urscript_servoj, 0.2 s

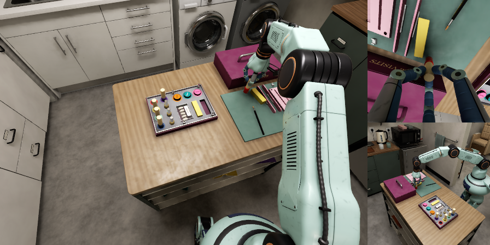R joints 3 60 48 1 67 -108, 679 -29 90, 0 0 -100, -27 96 0, 15, tips 0 -15 146, 14 8 146, -13 8 146. Torso joints 313. Base. Head 7 59. Camera 37 218 700, 52 6 -85, 12 -99 0
servoj([0.0442, 1.0449, 0.8325, 0.0090, 1.1764, -1.8876])
rq_move(229)
set_thumb([0.000, -0.015, 0.146])
set_index([0.014, 0.008, 0.146])
set_middle([-0.013, 0.008, 0.146])
set_torso([0.313])
set_base([0.000, 0.000, 0.0000])
set_head([0.1238, 1.0242])

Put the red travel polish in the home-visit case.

servoj([0.0441, 0.9755, 0.9237, 0.0090, 1.1539, -1.8877])
rq_move(255)
set_thumb([0.000, 0.000, 0.138])
set_index([-0.004, -0.003, 0.135])
set_middle([0.004, -0.002, 0.135])
